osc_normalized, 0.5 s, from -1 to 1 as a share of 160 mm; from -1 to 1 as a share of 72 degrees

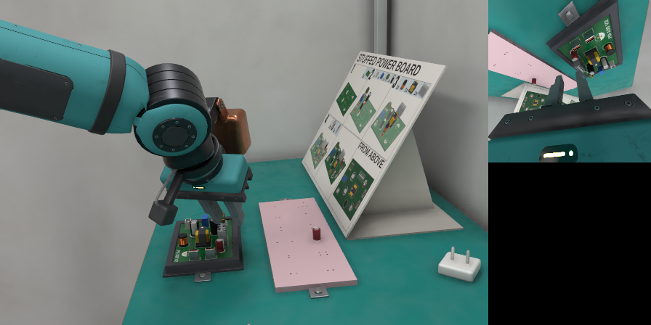R 649 101 74, 40 39 -83, -70 71 -1, 25. Camera 430 -477 344, 38 88 -29, 90 -42 -8

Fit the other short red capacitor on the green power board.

[0.451, -0.108, 0.008, 0.009, -0.013, -0.392, 0.55]
